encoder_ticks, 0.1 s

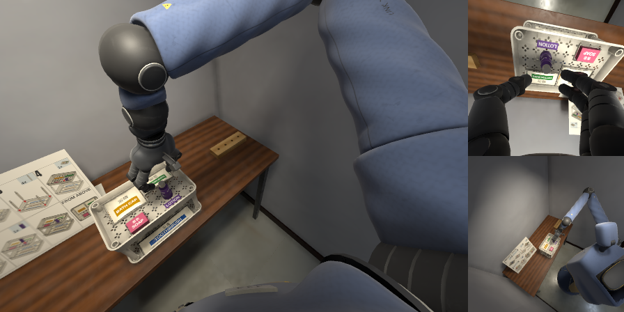R joints 113 15 -95 134 -71 0 85, 513 112 275, 21 21 -95, -59 81 4, 53, tips 0 -39 177, 15 37 178, -15 37 178. Torso joints 714. Base. Head -15 47. Camera 134 -25 709, 66 -18 -73, -27 -96 0
3339,2224,964,3578,1243,2046,3017,53,0,-39,177,15,37,178,-15,37,178,714,0,0,2048,1872,2578

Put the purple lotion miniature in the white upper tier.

3392,2237,1000,3594,1234,2112,3036,80,0,-52,177,15,50,178,-15,50,178,714,0,0,2048,1874,2578
